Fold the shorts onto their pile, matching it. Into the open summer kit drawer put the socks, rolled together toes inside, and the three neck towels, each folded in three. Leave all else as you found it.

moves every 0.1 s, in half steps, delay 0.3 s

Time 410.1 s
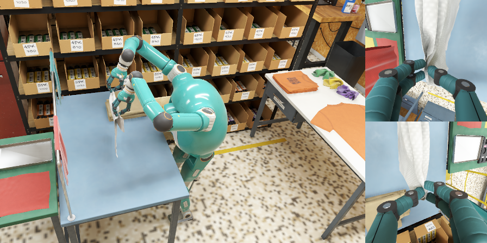C541 R424769623460591487414458472000t500489645i512503647m488505647e450734704 L440775578460591487586542529001t500510645i512492646m488493647e501740524

hold
hold
hold
hold
E500505
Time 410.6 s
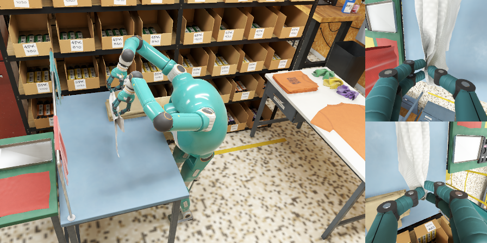C541 R424769623460591487414458472000t500489645i512503647m488505647e450734704 L440775578460591487586542529001t500510645i512492646m488493647e501740524

E500524
E500554
E500582
E500594
E500586
E500558
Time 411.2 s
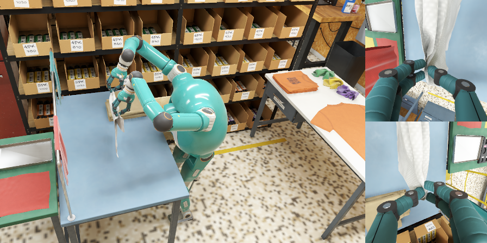C541 R424769623460591487414458472000t500489645i512503647m488505647e450734704 L440775578460591487586542529001t500510645i512492646m488493647e501740524

hold
hold
hold
hold
hold
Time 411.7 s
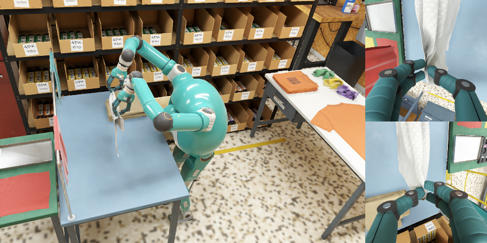C541 R424769623460591487414458472000t500489645i512503647m488505647e450734704 L440775578460591487586542529001t500510645i512492646m488493647e501740524

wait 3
R521502508e507494512 L521512506
R543506516e513490522 L542522514
R553508519 L552526516e511498489
R553508519 L551526518e511496491
R551508518 L551526518
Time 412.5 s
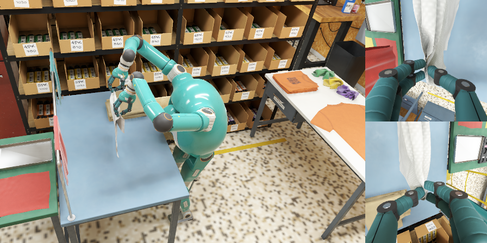C541 R428770625460591487414458472000t500489645i512503647m488505647e452733706 L444777580460591487586542528001t500510645i512492646m488493647e502740523

R549508518500500500500 L550526516500500500500
R550508516 L550526516
R552508516 L550528516
R545520517 L546534515
R536532514 L536542512
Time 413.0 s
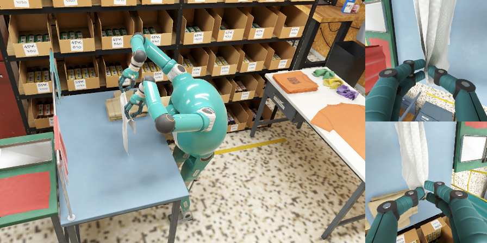C541 R442772629460590486414457472000t500489645i512503647m488505647e454732710 L458784584459590487586543528001t500510645i512492646m488493647e504740521

R515540506 L515546504
R494540498500500500500 L495544496500500500500
R475542491499500502500 L476542489498500501500
R464540488 L464540488
R460540489498500501500 L458540486499500502500
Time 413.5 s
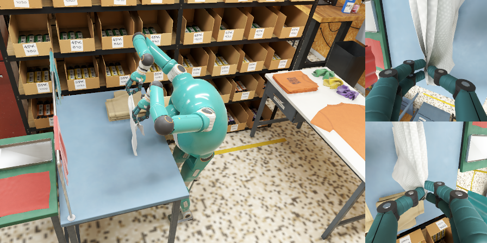C541 R449781632459590487414457472000t500489645i512503647m488505647e454733712 L465795586459590487586543528001t500510645i512492646m488493647e502743520

R458540488 L457540484499502504500
R458540486499500504500e488518492 L457540484
R458540486 L459540484e495522496
R458540486499500504500 L457540482499500504500
R456540486 L457538484
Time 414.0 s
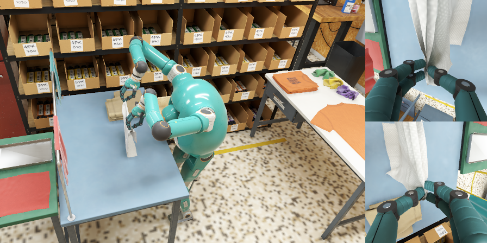C541 R438792628458589486415455472000t500489645i512503647m488505647e450739710 L454806583458590486585545527001t500510645i512492646m488493647e499751519

R456542486499500502500 L457542484
R456540486499500504500 L457540484497500503500
R454536485 L459534484
R452534485497500503500 L461530485499500504500
R452532485 L462528486499500504500
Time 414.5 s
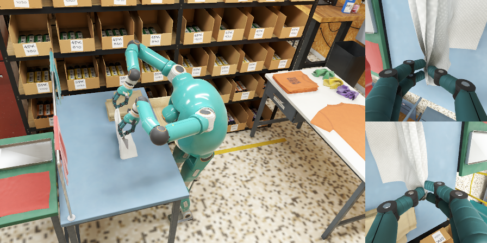C541 R428801625456589486416454473000t500489645i512503647m488505647e447744708 L444815580456589486584546528001t500510645i512492646m488493647e498757519

R452532485499498504500 L462528486
R452532485 L462526487499500504500
R452532485499500504500 L462526487499500504500
R452532485e492516483 L462526487499500504500e492512506
R452530485499500504500 L462526487499500504500
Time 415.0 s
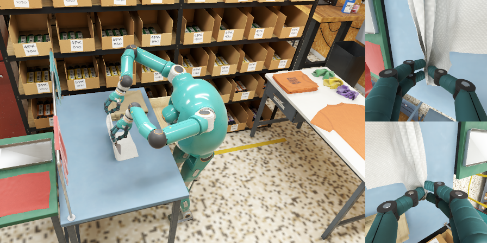C541 R414811620454587485417451473000t500489645i512503647m488505647e443752704 L433824576454587485583549527001t500510645i512492646m488493647e496764520

R452530485 L464526488
R454534485499500504500 L464528486499500504500
R452532485497500503500 L462526486
R452532485497500503500 L464526488
R456532486 L466528489499500504500
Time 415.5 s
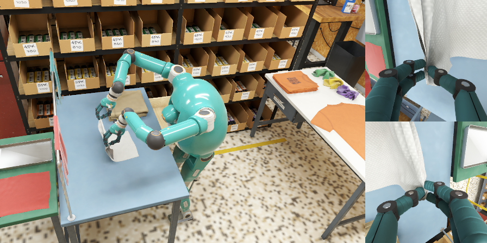C541 R402820616451586484418449473000t500489645i512503647m488506647e440758698 L423831573451586484582551527001t500510645i512492646m488493647e494769522

R458536486499500504500 L468530489
R464542488 L472530490
R470548490e495524480 L475532491499502502500
R472550490499500502500e495524480 L479534494
R472548490e495528480 L479534494499500504500
